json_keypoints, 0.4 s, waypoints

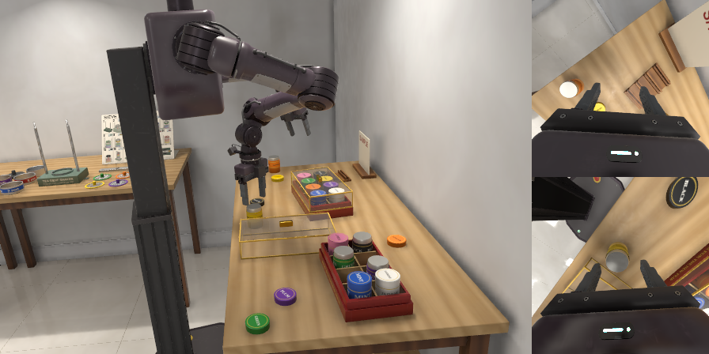R 211 -5 100, 0 0 -100, 82 58 0, 72. L 516 413 185, 30 8 -95, 60 -79 12, 72. Base. Camera -38 -1252 613, 22 92 -33, 96 -25 -7
{"right": {"points": [210.6, -4.5, 219.7, 173.1, -31.4, 99.8, 248.1, 21.3, 99.6]}, "left": {"points": [480.6, 403.1, 299.6, 544.0, 377.1, 191.0, 488.7, 449.4, 180.0]}, "base": [0.0, 0.0, 0.000]}

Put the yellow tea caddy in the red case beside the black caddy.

{"right": {"points": [210.7, -4.9, 219.5, 173.2, -31.7, 99.6, 248.2, 21.1, 99.5]}, "left": {"points": [449.0, 459.9, 290.6, 502.7, 443.2, 175.1, 421.7, 485.4, 167.7]}}
